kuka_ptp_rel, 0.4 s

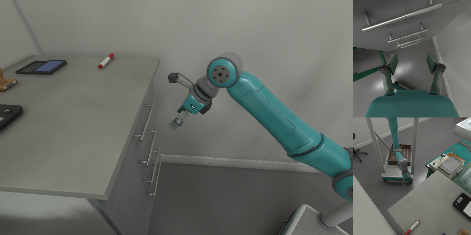R joints -18 14 107 7 -90 -10, 892 218 812, 46 27 -85, 50 -87 0, 70. Camera 566 496 1189, 58 -49 -66, -65 -76 0

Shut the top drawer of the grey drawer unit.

END
